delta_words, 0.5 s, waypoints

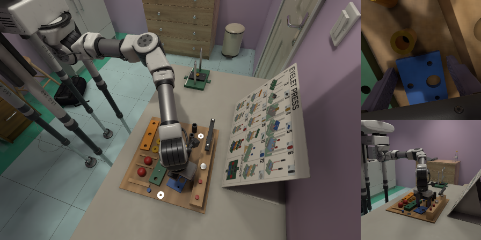R -24 618 206, 5 99 9, 88 0 -48, 72. Base. Camera 639, -4 81 59, 100 5 0

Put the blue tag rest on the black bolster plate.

R right 0 tipaway 0 close 24
